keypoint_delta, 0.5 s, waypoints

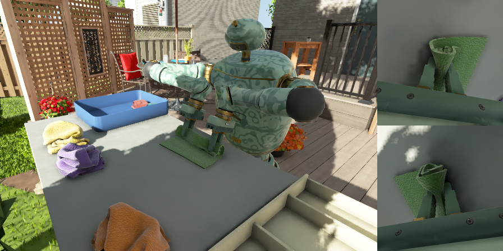R -9 406 869, -31 93 -21, 69 37 62, 16. L 99 407 735, -27 94 -23, -72 -35 -60, 18. Base. Camera 1232, 0 39 92, 100 -1 0

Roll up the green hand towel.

R488486493557527543552506539 L492487491552525546543504541 B500500500
